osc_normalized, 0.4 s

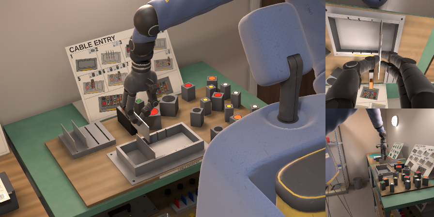R 698 81 1033, 4 11 -99, -8 99 11, 0, tips 0 -10 176, 15 10 178, -15 9 177. Camera -682 598 1972, 78 -34 -53, -44 -90 -7

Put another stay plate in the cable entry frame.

[-0.204, -0.173, -0.135, 0.025, -0.011, 0.012, 1.00, 0.000, 0.000, 0.000, 0.000, 0.000, 0.000, 0.000, 0.000, 0.000]
